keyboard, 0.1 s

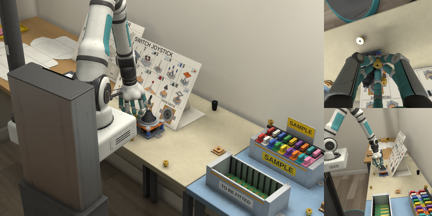R -109 1152 1851, 11 99 0, 42 -5 91, 27, tips 0 -21 146, 20 -6 146, 13 18 147, -13 17 146, -20 -6 146. Base. Camera 2034, 0 52 86, 100 0 0

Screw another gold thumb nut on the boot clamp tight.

> k1 q11
